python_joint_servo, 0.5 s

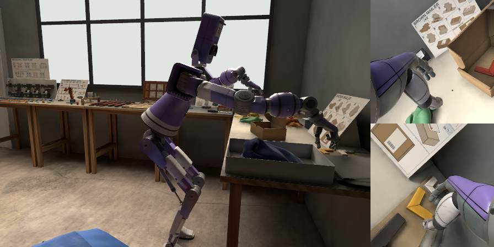R joints 102 19 -52 39 47 -57 -1, 761 -229 848, 3 -14 -99, 98 21 0, 44, tips 15 17 125, 24 76 125, 6 76 126, -10 40 66. L joints 74 81 -24 135 67 -80 49, 453 290 1001, 9 0 -100, -100 0 -9, 52, tips 15 -13 124, 23 -80 126, 6 -80 125, -10 -41 66. Torso joints 358. Base. Camera 353 -1458 1165, -21 96 -20, 97 22 2
right.servo_j([1.787, 0.337, -0.907, 0.676, 0.814, -0.998, -0.013])
right.gripper.move(0.044)
right.move_thumb(0.015, 0.017, 0.125)
right.move_index(0.024, 0.076, 0.125)
right.move_middle(0.006, 0.076, 0.126)
right.move_ring(-0.010, 0.040, 0.066)
left.servo_j([1.286, 1.416, -0.420, 2.353, 1.164, -1.396, 0.850])
left.gripper.move(0.052)
left.move_thumb(0.015, -0.013, 0.124)
left.move_index(0.023, -0.080, 0.126)
left.move_middle(0.006, -0.080, 0.125)
left.move_ring(-0.010, -0.041, 0.066)
torso.move(0.358)
base.move(0.000, 0.000, 0.000)

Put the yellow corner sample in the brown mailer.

right.servo_j([1.762, 0.314, -0.901, 0.619, 0.816, -0.939, -0.046])
right.gripper.move(0.025)
right.move_thumb(0.015, 0.026, 0.125)
right.move_index(0.024, 0.066, 0.125)
right.move_middle(0.006, 0.064, 0.126)
left.servo_j([1.287, 1.414, -0.420, 2.352, 1.163, -1.398, 0.850])
